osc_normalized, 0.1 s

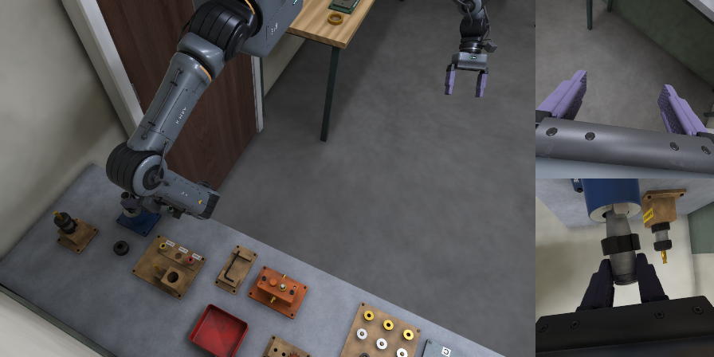R -194 -504 988, -87 -27 -41, 30 -96 0, 32. L 606 286 1063, 25 -70 -67, -90 -43 12, 94. Base. Camera 485 -853 2018, -27 48 -83, 89 45 -3

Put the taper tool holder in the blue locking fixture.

[-0.002, -0.001, -0.039, 0.000, 0.000, 0.000, 1.00, 0.000, 0.000, 0.000, 0.000, 0.000, 0.000, -1.00, 0.000, 0.000, 0.000]
